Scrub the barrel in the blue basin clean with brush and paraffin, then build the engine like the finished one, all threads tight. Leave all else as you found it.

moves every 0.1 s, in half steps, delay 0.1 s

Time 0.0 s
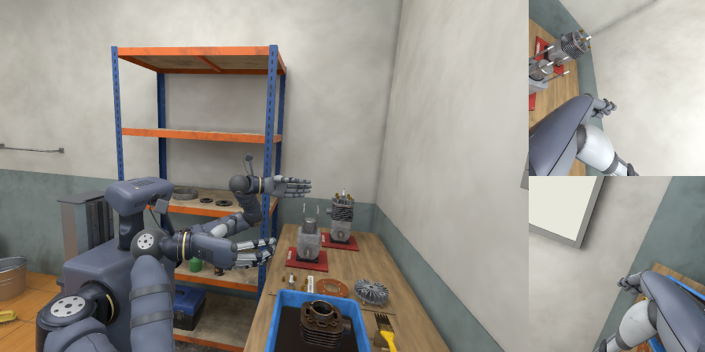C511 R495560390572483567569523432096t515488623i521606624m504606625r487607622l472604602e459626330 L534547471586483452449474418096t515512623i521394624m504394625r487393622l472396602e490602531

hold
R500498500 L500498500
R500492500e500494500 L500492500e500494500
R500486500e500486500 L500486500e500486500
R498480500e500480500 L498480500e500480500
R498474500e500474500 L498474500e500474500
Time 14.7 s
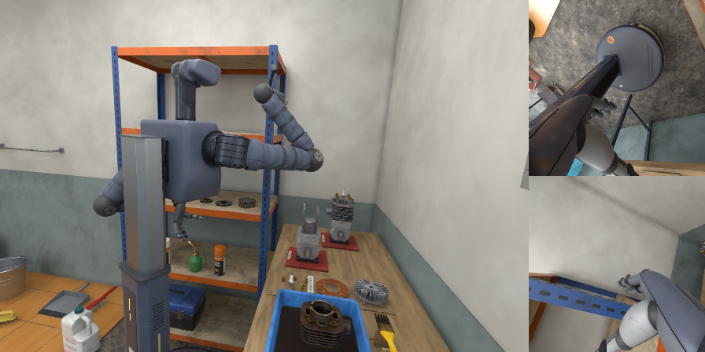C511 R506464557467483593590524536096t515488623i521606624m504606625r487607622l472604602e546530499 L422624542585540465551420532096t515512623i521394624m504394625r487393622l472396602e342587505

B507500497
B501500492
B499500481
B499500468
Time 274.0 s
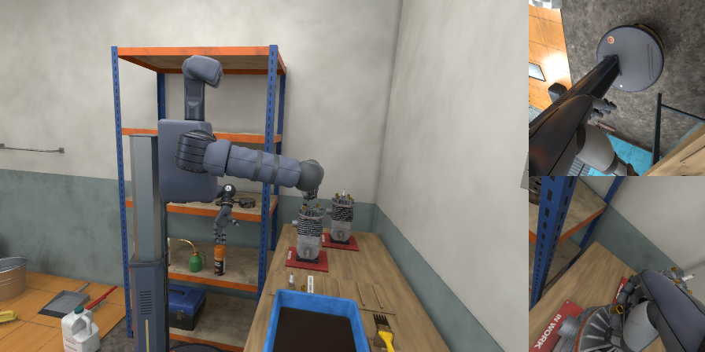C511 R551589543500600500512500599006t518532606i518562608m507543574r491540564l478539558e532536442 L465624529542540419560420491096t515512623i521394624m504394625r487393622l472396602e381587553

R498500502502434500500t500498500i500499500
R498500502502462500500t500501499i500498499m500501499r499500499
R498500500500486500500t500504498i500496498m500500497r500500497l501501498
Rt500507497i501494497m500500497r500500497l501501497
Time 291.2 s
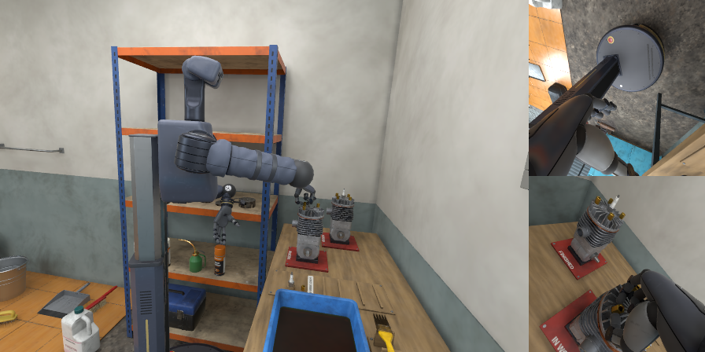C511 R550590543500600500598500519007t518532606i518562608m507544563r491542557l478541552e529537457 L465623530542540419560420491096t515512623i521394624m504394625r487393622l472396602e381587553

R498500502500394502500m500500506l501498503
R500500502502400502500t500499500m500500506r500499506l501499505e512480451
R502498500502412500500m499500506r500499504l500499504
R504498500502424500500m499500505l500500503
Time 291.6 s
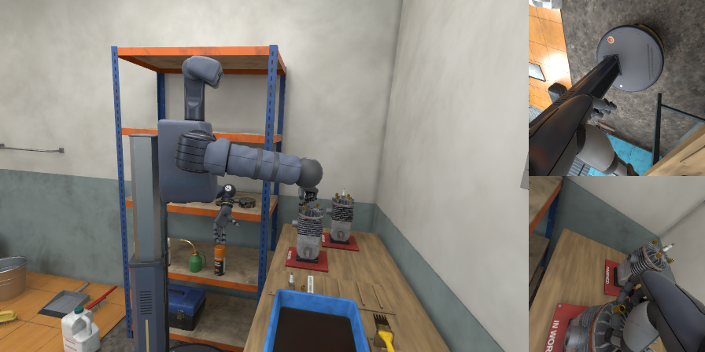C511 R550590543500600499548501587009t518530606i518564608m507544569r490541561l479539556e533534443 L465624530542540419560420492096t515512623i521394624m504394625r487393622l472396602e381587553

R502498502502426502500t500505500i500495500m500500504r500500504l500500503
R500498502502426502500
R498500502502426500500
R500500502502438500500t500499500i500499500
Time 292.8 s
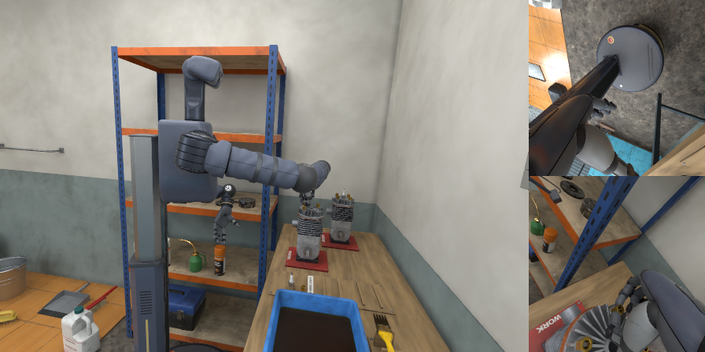C511 R550590544500600500473500596002t518534606i518558607m507544569r491540561l479539555e531539448 L465624530542540419560420491096t515512623i521394624m504394625r487393622l472396602e381587553

R500500498500566498500i501496498m500500497l500501498
R498500498500574500500t499503499m500500497r499501498l500501498e507480470
R498502498500574502500t499502499i500496498m500501498e499510484
R498502500500576500500i500496498m500501500r499502499l500501500e494532498
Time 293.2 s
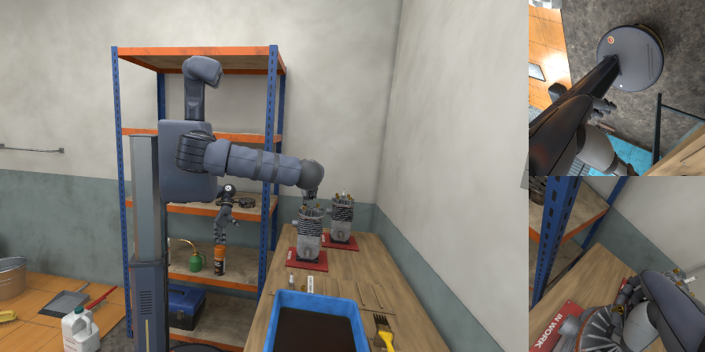C511 R550589544500600500516500599002t518534606i519559608m507544565r490540558l479540553e533535442 L465623530542540419560420491096t515512623i521394624m504394625r487393622l472396602e381587553

R498500498500582500500t500501499i500497498m500500501r500501500l500500501
R498500498500592500500m500500502r500501501
R500500498498600500500i501496498r500500502
R498500498498606500500t501502499i501495498m500500501r500500501
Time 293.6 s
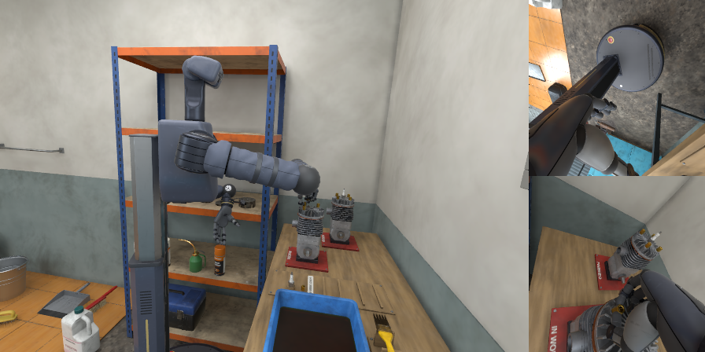C511 R550590543500600500570500571003t517534606i518559608m507544565r490542558l478541553e531539444 L465624530542540419560420491096t515512623i521394624m504394625r487393622l472396602e381587553

R498500500500608500500m500500499r500500499
R498500498498610500500t500503499i501494497l500501499e468496595
R496500498498590500500t500502500i500497499l500500499e472482583
R496500500498546498500t500501500i500501500m500500501r500500501l500500501
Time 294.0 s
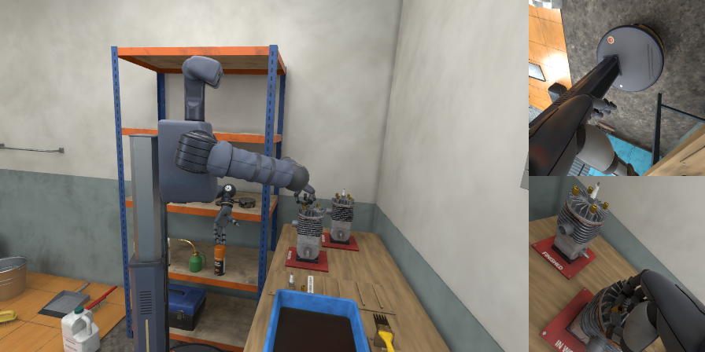C511 R550590543500600501600500490003t518534606i518559608m507545565r490542558l478541553e526541462 L465624530542540419560420491096t515512623i521394624m504394625r487393622l472396602e381587553

R498500500498492500500t500499500i500502500l500499501
R500500498498438500500t500497500i500503500
R502500496500404500500t500495501i500503500e534488416
R500500498500394502500t500497500
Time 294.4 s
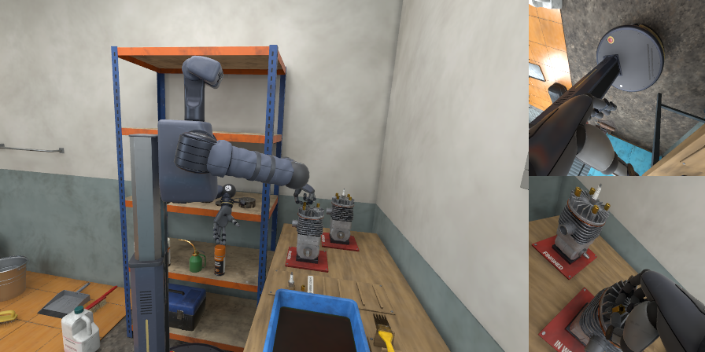C511 R550590543500600500600500510006t518532606i518562608m507545566r490542559l478540553e526539462 L465624530542540419560420492096t515512623i521394624m504394625r487393622l472396602e381587553

R500500500500392502500i500502500m500499503r500500502l501500502
R500500502500392500500m500499505r500500503l501498503e517488431
R500498502502400500500m500500506r500501503l501498503e512480449
R502496500502412500500m500500505r500500502l501499503
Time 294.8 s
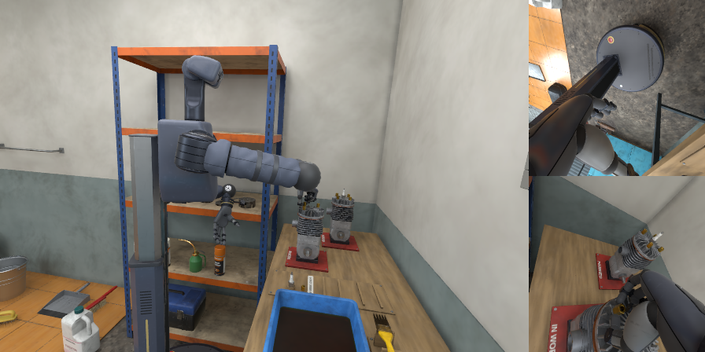C511 R550590543500600499562501578009t518530606i518564608m507543570r490542561l479539556e532537445 L465624529542540419560420492096t515512623i521394624m504394625r487393622l472396602e381587553

R502498500502422500500r500500502
R502500502502424502500t500505501i500495500r500498504l500501503
R502500502502424502500t500505500
R500500502502424500500
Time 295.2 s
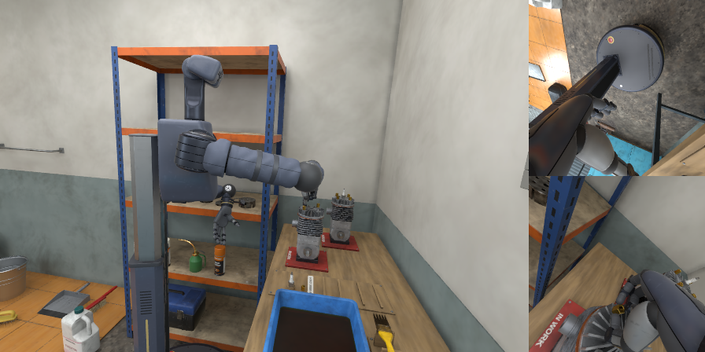C511 R550590544500600500507500600005t518532607i518561608m507543574r490541565l479539559e532537442 L465623529542540419560420491096t515512623i521394624m504394625r487393622l472396602e381587553

R498498502502442500500t500499499i500499499
R498500502500472500500t500501498i501497498m500500498r500500498l500500498
R500500500498508498500t500505497i501495497m500500497r500500497l501500497
R500500498498546498500m500500497r500500497e511482470
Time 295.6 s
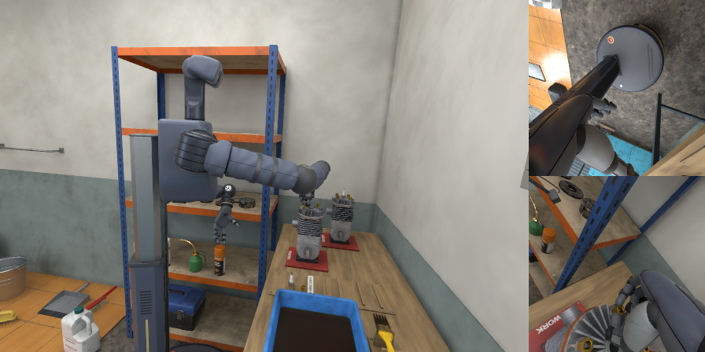C511 R550590544500600500475500597004t518532606i519558607m507544573r490540565l478539559e530540448 L465624530542540419560420492096t515512623i521394624m504394625r487393622l472396602e381587553

R500498498500568500500t500502499i500499499m500500497r500500497l501501497
R500498498502574500500t500501499m500500497r500500497
R500498498500574500500m500500497r500500497l500500498e503486484
R500500500500576500500t500502499i500496498m500500497r500500497l500500498
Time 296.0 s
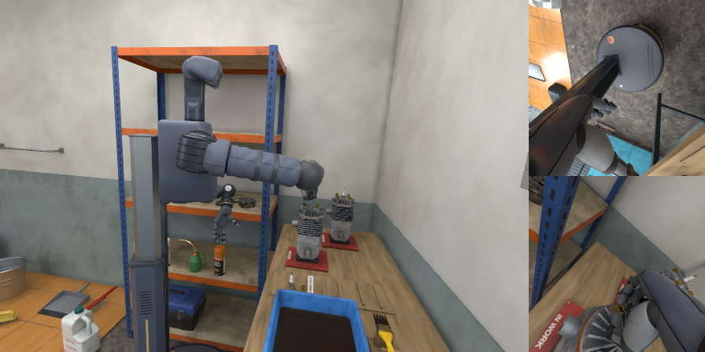C511 R550590543500600500524500597003t518534606i518559607m507544569r490540561l479540555e532535442 L465623529542540419560420491096t515512623i521394624m504394625r487393622l472396602e381587553

R500500500500582500500i501495498m500500497l500500498
R500500498500590500500t500503499i501495498m500500497r500501497l500501498
R500500498500596500500t500504498i501494497m500500497l500501498e490502554
R498500498500604500500t500506498i501492497m500501498
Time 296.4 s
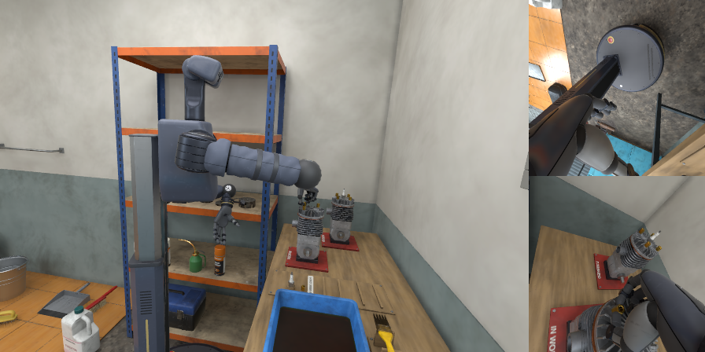C511 R550590543500600500571500571003t518534606i518559607m507544565r490540559l479540553e532535445 L465624530542540419560420491096t515512623i521394624m504394625r487393622l472396602e381587553

R498500500500608500500r500501499l500501499e476504585
R498500500500610500500m500501499l500501499
R496500498498588500500t500503499i501496498
R496500498498546502500t500501499i500500499m500499500r500499500l500499500
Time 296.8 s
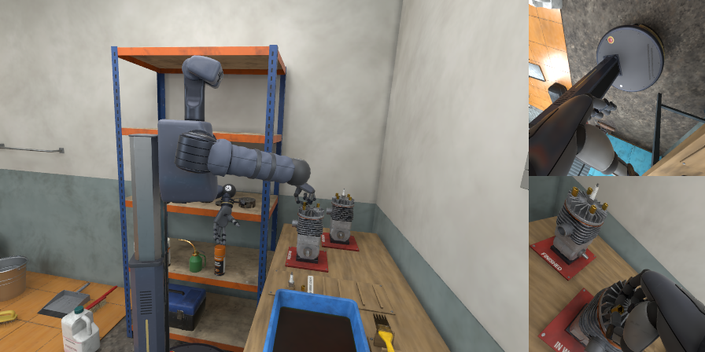C511 R550590543501600501600499490003t518534606i518558608m507545563r490542557l478542551e527537462 L465623530542540419560420491096t515512623i521394624m504394625r487393622l472396602e381587553

R498502500498494502500t500499499i500502499
R498502498500438502500t500497500i499503500e526486449
R500500498500404500500t500496500i499503500
R500500498500392500500t500498500i500502500
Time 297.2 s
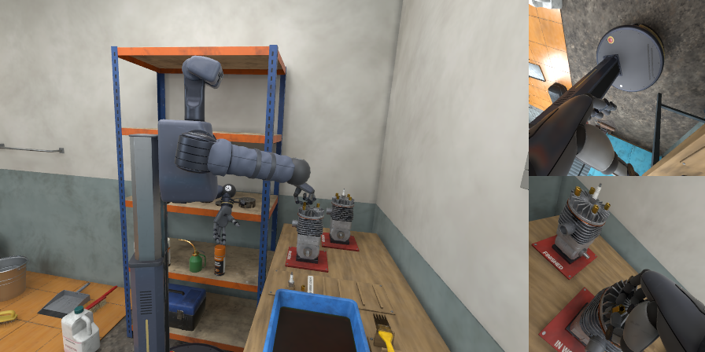C511 R550590544500600500600500500005t518533605i518561608m507544563r491541557l478541551e527536462 L465624530542540419560420492096t515512623i521394624m504394625r487393622l472396602e381587553

R500500500500394502500t500499500i500502500m500500502r500500501l501500501
R502498500500398502500m500500506r500499502e515490433
R502498502502404500500m500499507r500500505l501499505e512476451
R502500502502416500500i500501500m500500506r500500504l500499504
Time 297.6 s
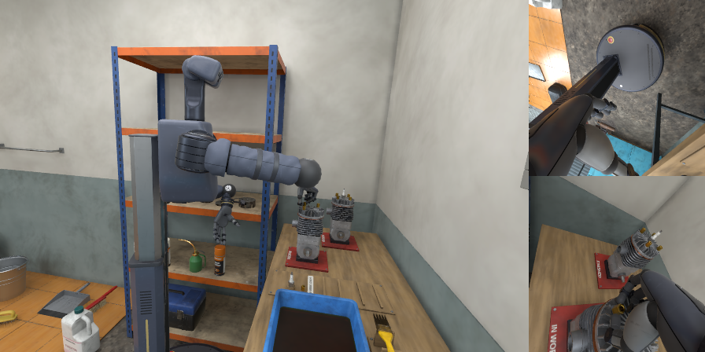C511 R550590543500600499571501571008t518530606i518563608m507544566r491540558l479541552e532535445 L465623529542540419560420491096t515512623i521394624m504394625r487393622l472396602e381587553

R500500500502424502500m499500505r500500503
R500498500502426502500t500504501i500495500m499501504r499500505l500499504
R502498502502428500500
R500500502500428500500t500504500
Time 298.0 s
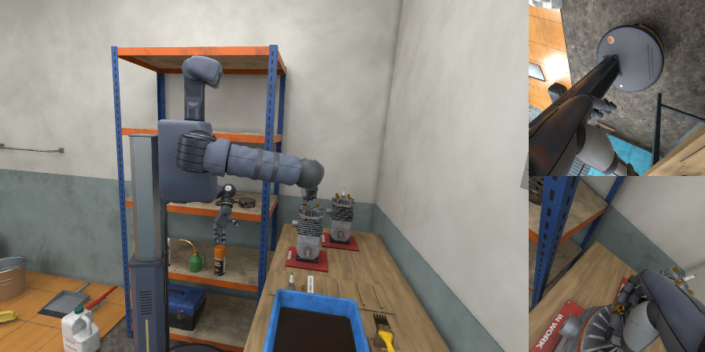C511 R550590543500600500511500599006t518532606i518562608m506543574r490540564l478539558e533534442 L465623529542540419560420491096t515512623i521394624m504394625r487393622l472396602e381587553

R498500502500434500500t500500499i500499499
R500500502502460500500t500503498i501497498m500500498r500501498l500501498
R500500500500492500500t500506497i501495497m500500497r500500497l501500497
R500500500498532500500m500500497l501501497
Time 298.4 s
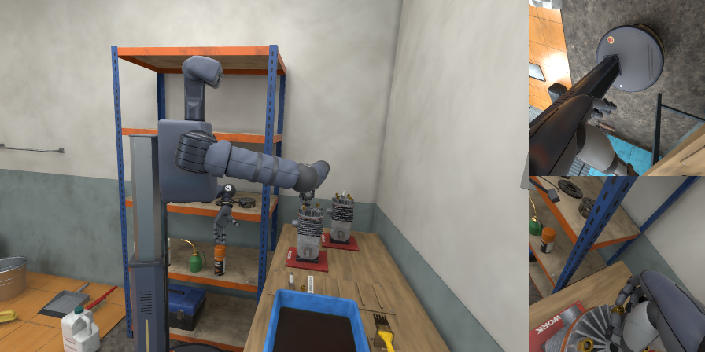C511 R550590544500600500474499597003t518533606i519559607m506544573r490541565l478539558e531539447 L465624530542540419560420491096t515512623i521394624m504394625r487393622l472396602e381587553

R502500500498562498500t501507497i501494498m500500497r500500497l501501497e511470466
R500500498500572498500m500500497r500500497
R498500498502574500500t500507497m500500497r500500497l500500498e503500478
R498502500500576502500t500506497m500500497r500501497l500500498e494538492
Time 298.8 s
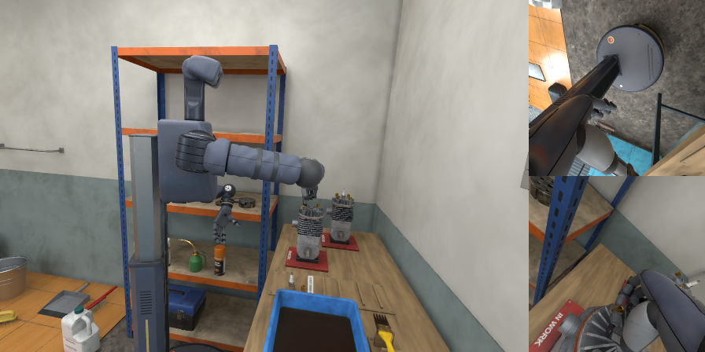C511 R550590543501600500518500598002t518534606i519559608m506544569r490540561l479540555e533534442 L465623530542540419560420491096t515512623i521394624m504394625r487393622l472396602e381587553

R500502500500580502500t500505498i501495497m500500497l500500498e486556511
R500500498500592500500t500504498m500500497r500501497l500501498
R500500498498602500500i500496498m500500497l500501498
R500500498498606500500t500503499m500501498r500501498
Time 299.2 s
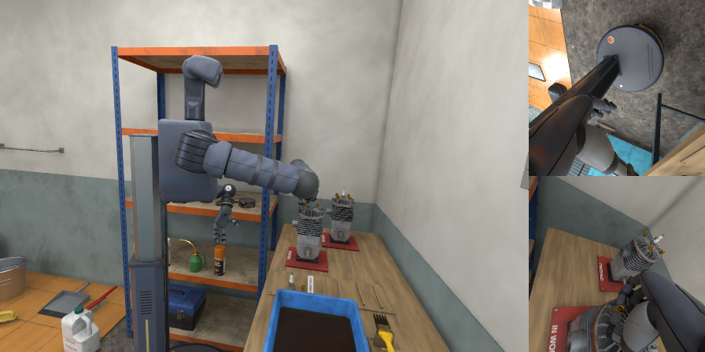C511 R550590543500600500567500574002t518535606i519559608m506544565r490541558l478541553e531542444 L465623529542540419560420491096t515512623i521394624m504394625r487393622l472396602e381587553

R498500498498608500500l500501499e480494585
R498500498498610500500r500501499e474482595
R498500498498596500500t500502499i500497499e472476589
R498500498500556500500t500501500i500499500l500499500
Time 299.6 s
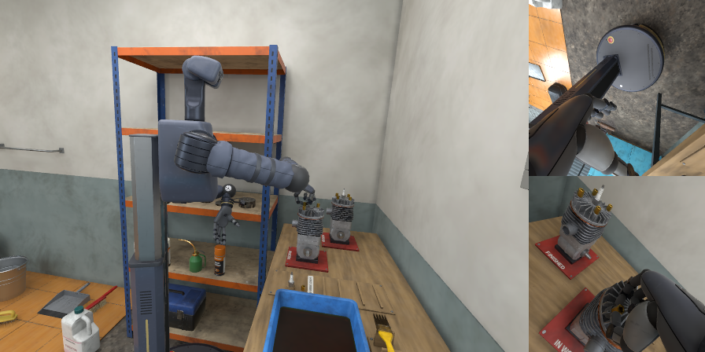C511 R550590543500600500600500494003t518534606i518559608m506545563r490542556l478542551e526542461 L465624530542540419560420492096t515512623i521394624m504394625r487393622l472396602e381587553

R498500498500504500500t500499500i500501500r500499501
R500502498500448500500t500497500i500503499e522490457
R502500498500408500500t500496500i500504500
R500500498500394500500t500497500
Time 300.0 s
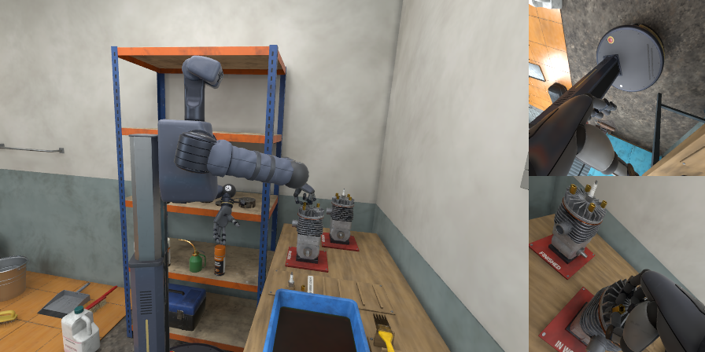C511 R550590543500600500600500505006t518532606i518561607m506545563r490541557l478541551e526539463 L465624530542540419560420492096t515512623i521394624m504394625r487393622l472396602e381587553

R500500500500392500500m500499504r500500502l501500501e524490417
R500500500500392500500t500499500m500499507r500501504l501499505
R500498502502396500500m500499507r500499505l501498505e514480443
R500498502502408502500m500500506r500499503l500499502
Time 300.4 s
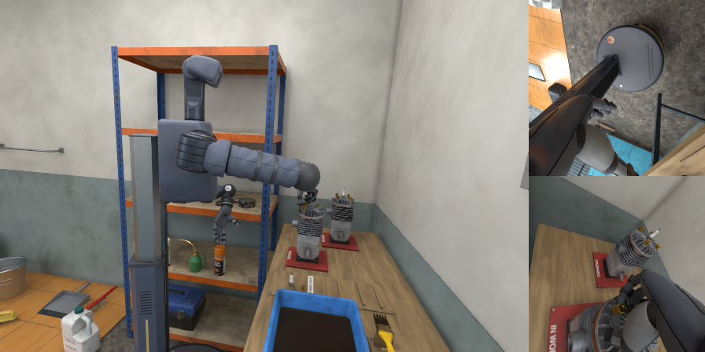C511 R550590543500600499573501569009t518530606i518564608m506544567r490541559l478540553e531537446 L465623530542540419560420491096t515512623i521394624m504394625r487393622l472396602e381587553

R502496500502420502500m500500504r500500502l501499503
R502498502502424502500t500505500i500495500m500500503r500500504l501500504
R502498502502426500500
R500500502502424500500l500500502
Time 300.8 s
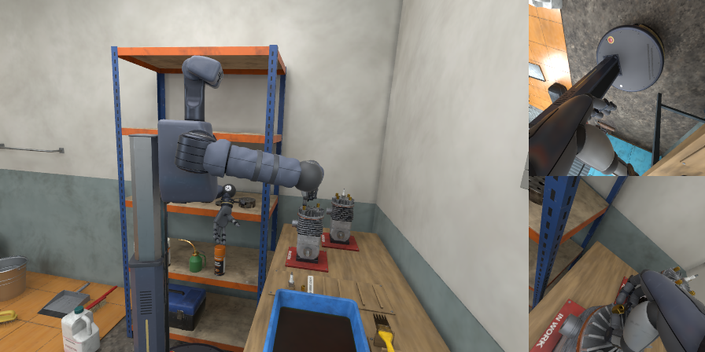C511 R550590543500600499510501599005t518532606i518561608m506543574r490541565l479539559e532536442 L465623529542540419560420491096t515512623i521394624m504394625r487393622l472396602e381587553

R498500502502436500500t500500499i500499499
R498500502502464500500t500502498i501497497m500500498r500500498l500500498
Rt500505497i501495497m500500497r500500497
Rt500504498i501496498m500500497l501500497
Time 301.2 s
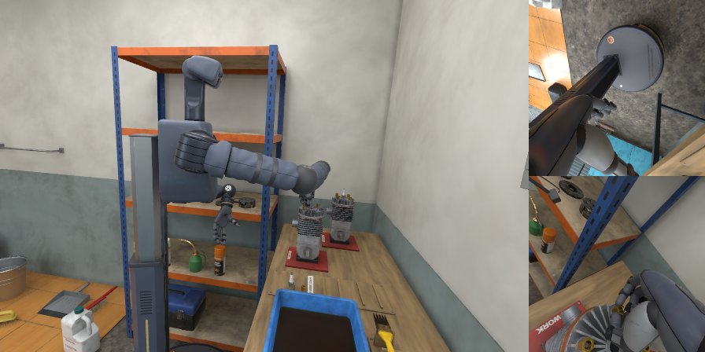C511 R550590544500600501473499596003t518533606i519559607m506543573r490541565l479539559e530540448 L465624530542540419560420491096t515512623i521394624m504394625r487393622l472396602e381587553

Rt500503499i500497500m500500497r500500497l501501497
Ri500498500m500500497r500500497
Rt500502499m500500497r500500497l500500498
R502500500498512500500m500500497r500501498l500500498
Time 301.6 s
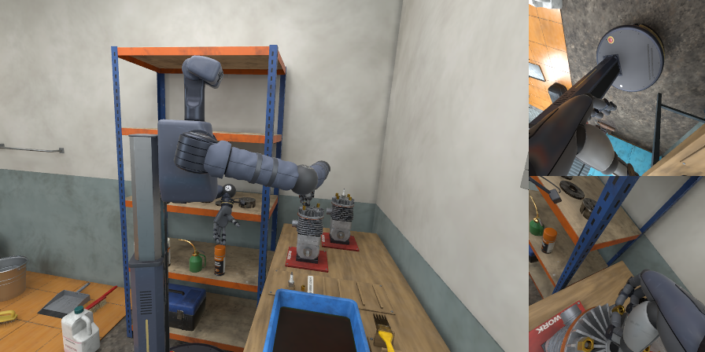C511 R550590544500600501473499596003t518533606i518558607m506543569r490541561l479540555e530540448 L465623529542540419560420491096t515512623i521394624m504394625r487393622l472396602e381587553

R502500500498540500500m500501498l500501499e509480476
R502500500500564498500
R500500498500574500500t499501499m500500501e509480470
R498500498500576502500m500500501e501506484
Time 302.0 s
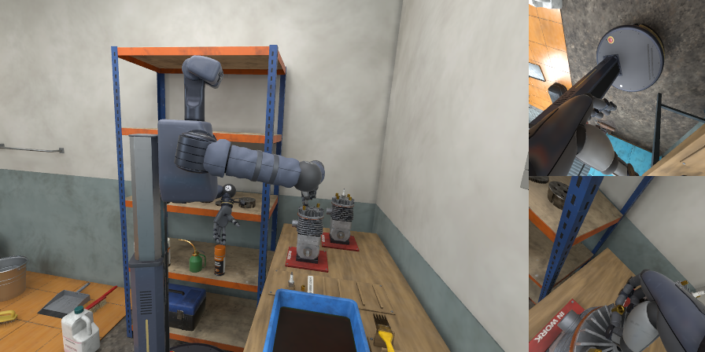C511 R550590544500600500500500600003t518533606i518559608m506544566r491541559l479540554e532537443 L465623530542540419560420491096t515512623i521394624m504394625r487393622l472396602e381587553

R500500498500578500500t500502499i501497498e498514500
R500502498500584500500i501496498m500500499
R500500498500590500500t501503499i501495497m500501498r499501498l500500499
R500500498500596500500t500505498i501493497m500500497l500501498
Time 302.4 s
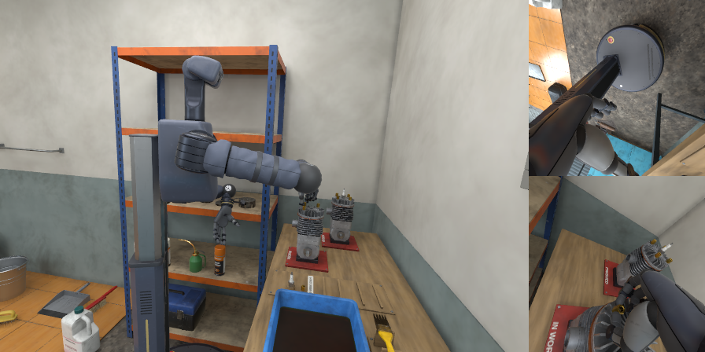C511 R550590543500600500563500578003t518534606i519559608m506544567r490542559l479541554e532538442 L465624530542540419560420492096t515512623i521394624m504394625r487393622l472396602e381587553

R500500498500602500500i501493496m500501497r500501498
R500500496500592500500t500503499i500496498m500500499r500500499l500500499e481506569
R500500496498552500500t501500500i500499500m500500501r500500501l500499501
R500500494498516500500t501498500i500501500m500500502
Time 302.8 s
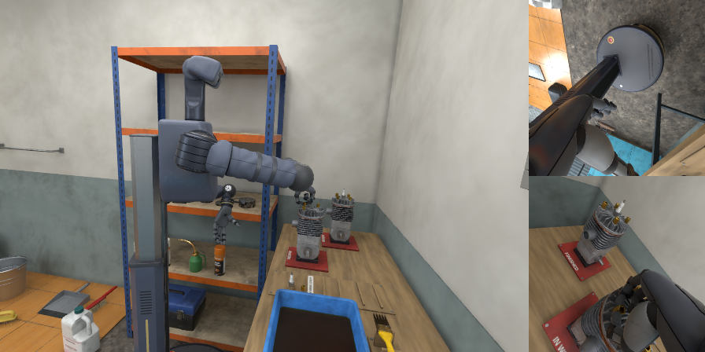C511 R550590544500600501598500522002t518535606i518559608m506545564r490542557l478541552e529540455 L465624530542540419560420492096t515512623i521394624m504394625r487393622l472396602e381587553

Rt500496500i500503500r500500501
Rt500496501i500504500m500500501
Rt500497500
Rt500499500i500502500m500499501r500499501l501500501
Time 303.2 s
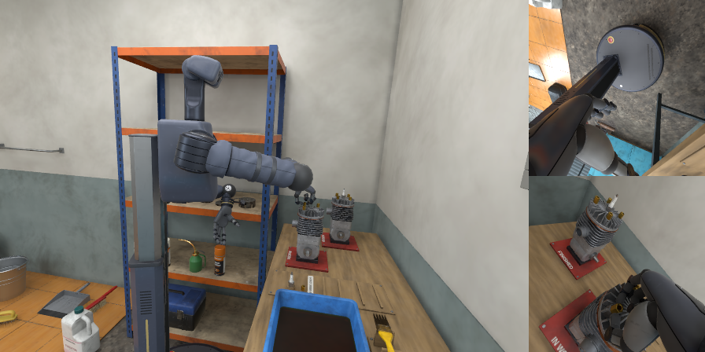C511 R550590543500600500598500519008t518531606i518563608m506545566r490542559l478540553e528540457 L465623529542540419560420491096t515512623i521394624m504394625r487393622l472396602e381587553

Rm500499504r500498503l500500502
Ri499501500m500500506r500499505l500500503
R500500500t499499500m500500506l500500503
Rm500500504r500500504
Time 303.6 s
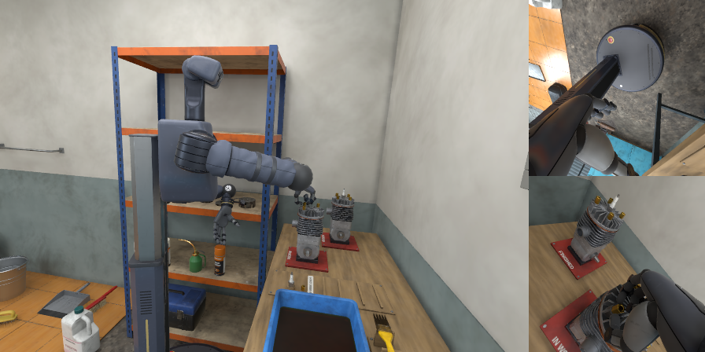C511 R550590543500600500598500519009t518530606i518564608m506544571r490541562l478540556e528540457 L465624530542540419560420492096t515512623i521394624m504394625r487393622l472396602e381587553

Rr500500502l500500502
Rm500500501r500500502
Rm500500501
R500498500t500498501i500502500l501499501
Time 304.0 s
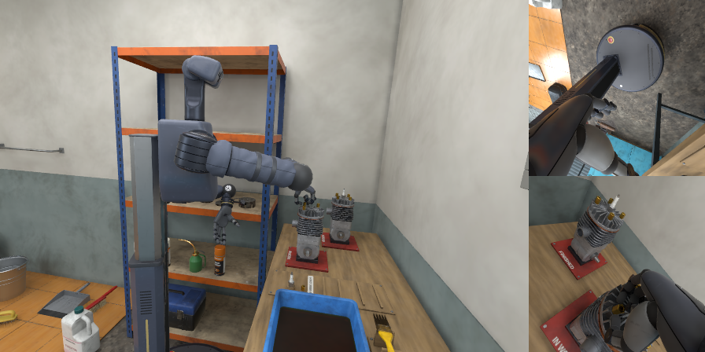C511 R550590543500600500598500519010t517529606i517565608m506543574r490541566l478540558e528540457 L465624530542540419560420492096t515512623i521394624m504394625r487393622l472396602e381587553

R500478496
R498452492500498500500t500498500
R497454470500488500500
R496472442500478500500l500500501e523482423
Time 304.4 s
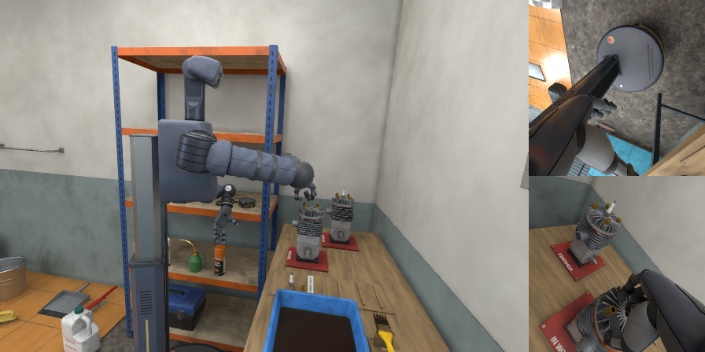C511 R550583542500600500598500521013t517527606i517567608m506543574r490541566l479539559e529538456 L465624530542540419560420492096t515512623i521394624m504394625r487393622l472396602e381587553

R495484420500470500500
R492490410500468500500
R492492408500466500500
R490494410500464502500
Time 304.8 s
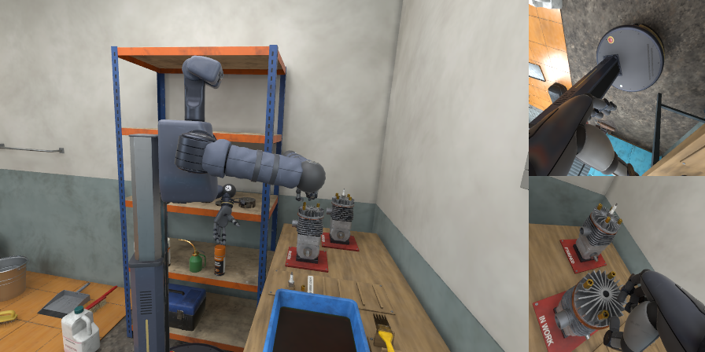C511 R548580525501600500591499542013t517527606i517567608m506543574r490541566l479539560e533535436 L465623529542540419560420491096t515512623i521394624m504394625r487393622l472396602e381587553

R490500412500464502500e487494384
R490508414500464500500e479492389
R493520418498466500500
R493534424498468502500
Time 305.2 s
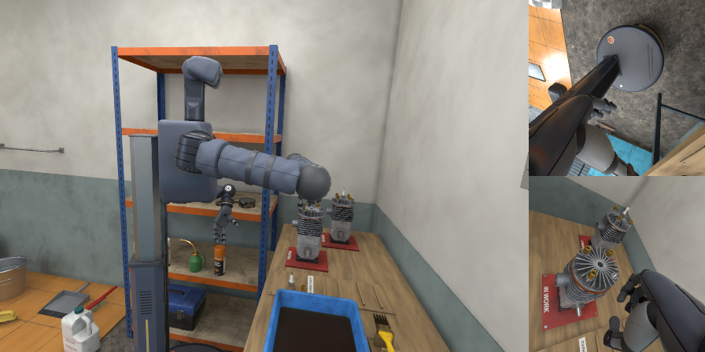C511 R547580508501600501578499563013t517527606i517567608m506543574r490541566l479539560e530534410 L465624530542540419560420492096t515512623i521394624m504394625r487393622l472396602e381587553

R493550434500468502500
R493562440500468500500
R494574446500468500500
R494588450500468500500
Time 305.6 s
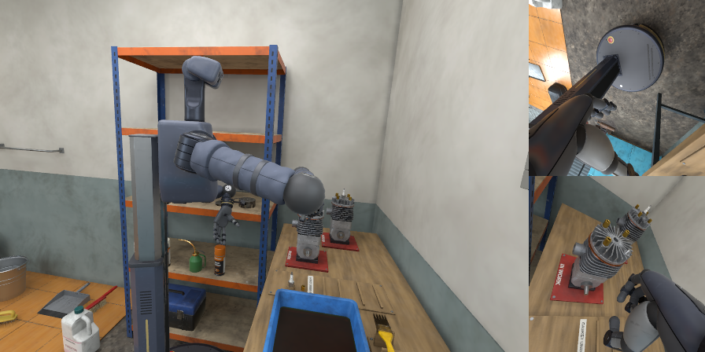C511 R545593491501600500557500582013t517527606i517567608m506543574r490541566l479539560e523538392 L465623530542540419560420491096t515512623i521394624m504394625r487393622l472396602e381587553

R496596450500468500500e470516463
R496598450500468500500
R496598450500468500500
R494600450500468500500
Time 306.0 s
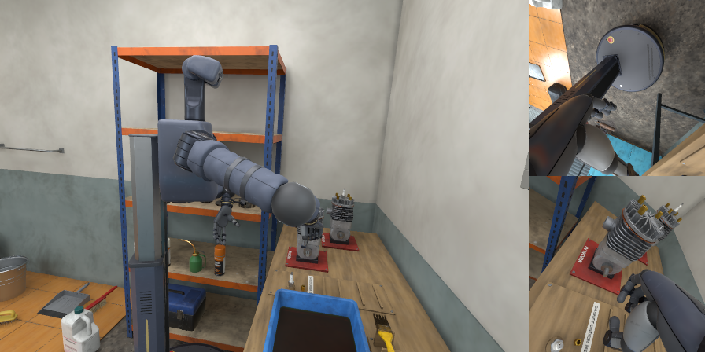C511 R544614480500600500536500593013t517527606i517567608m506543574r490541566l479539560e516542384 L465624530542540419560420491096t515512623i521394624m504394625r487393622l472396602e381587553

R496594458500472500500
R497586470500480500500
R497580486500488500500e503528518
R498576496e505530524
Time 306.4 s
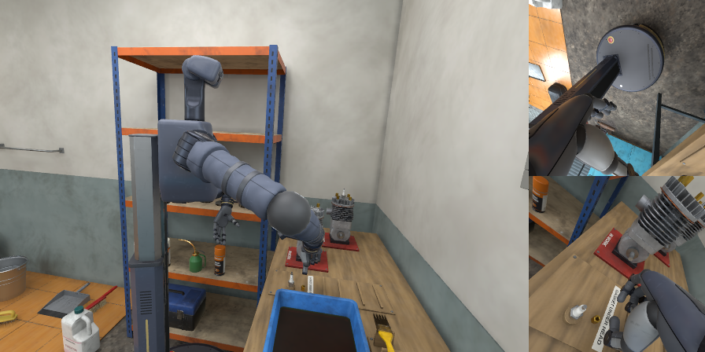C511 R543634472500600500519500598013t517527606i517567608m506543574r490541566l479539560e514546383 L465623529542540419560420491096t515512623i521394624m504394625r487393622l472396602e381587553

R500550500
R500518500500500498500
hold
hold
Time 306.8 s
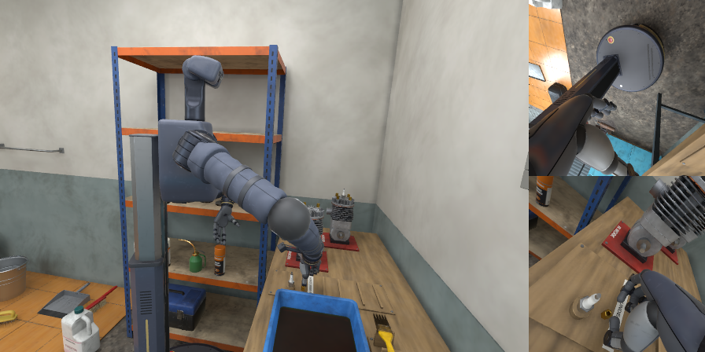C511 R543643472500600500517500599013t517527606i517567608m506543574r490541566l479539560e515551387 L465624530542540419560420491096t515512623i521394624m504394625r487393622l472396602e381587553

hold
R500500500
R500506500500498500500
R500518500500494500500
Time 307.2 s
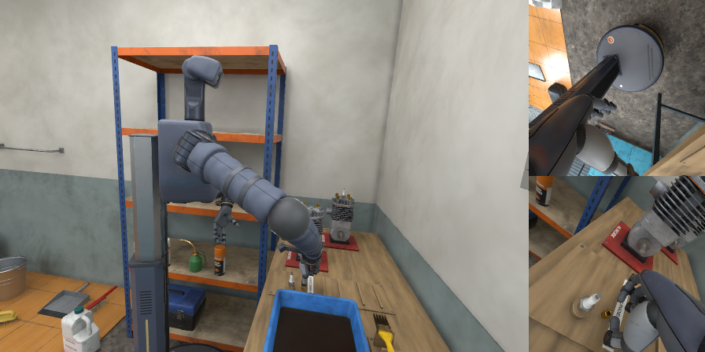C511 R543643472500600500517500599013t517527606i517567608m506543574r490541566l479539560e514551387 L465624530542540419560420491096t515512623i521394624m504394625r487393622l472396602e381587553

R500528500500494502500
R500530498498496502500
R500526500
R500522500
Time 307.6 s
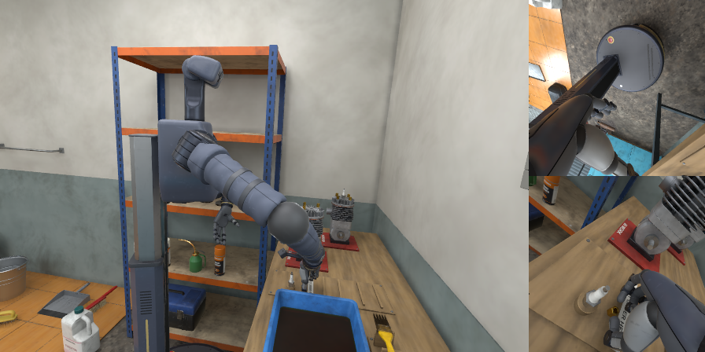C511 R543649472499600500513501599013t517527606i517567608m506543574r490541566l479539560e515554389 L465623530542540419560420491096t515512623i521394624m504394625r487393622l472396602e381587553

R500516500
R500508500
R500502500
hold
